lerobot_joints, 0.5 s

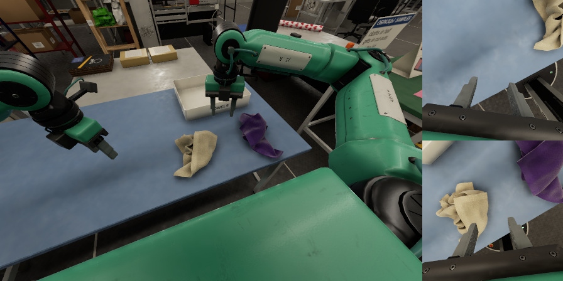R joints 96 49 -80 121 -78 101 -82, 471 -194 205, -1 0 -100, -41 -91 0, 53. L joints 98 50 -80 128 103 -98 39, 433 183 205, 1 -3 -100, -65 -76 1, 54. Torso joints 551. Base. Head -20 52. Camera 125 -26 534, 58 -21 -79, -34 -94 0
{"right_j1.pos": 95.8, "right_j2.pos": 48.6, "right_j3.pos": -79.6, "right_j4.pos": 120.8, "right_j5.pos": -78.5, "right_j6.pos": 100.6, "right_j7.pos": -82.0, "right_grip.pos": 48, "left_j1.pos": 97.6, "left_j2.pos": 49.9, "left_j3.pos": -80.1, "left_j4.pos": 127.9, "left_j5.pos": 102.9, "left_j6.pos": -97.6, "left_j7.pos": 38.8, "left_grip.pos": 49, "t1.pos": 550.9, "forward.pos": 0.0, "left.pos": 0.0, "turn_left.pos": 0.0, "pan.pos": -20.0, "tilt.pos": 52.1}

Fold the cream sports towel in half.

{"right_j1.pos": 93.7, "right_j2.pos": 44.5, "right_j3.pos": -81.1, "right_j4.pos": 117.2, "right_j5.pos": -81.9, "right_j6.pos": 98.9, "right_j7.pos": -83.1, "right_grip.pos": 43, "left_j1.pos": 94.2, "left_j2.pos": 44.8, "left_j3.pos": -80.2, "left_j4.pos": 130.0, "left_j5.pos": 99.4, "left_j6.pos": -94.7, "left_j7.pos": 28.5, "left_grip.pos": 46, "t1.pos": 550.9, "forward.pos": 0.0, "left.pos": 0.1, "turn_left.pos": 0.0, "pan.pos": -19.9, "tilt.pos": 52.1}
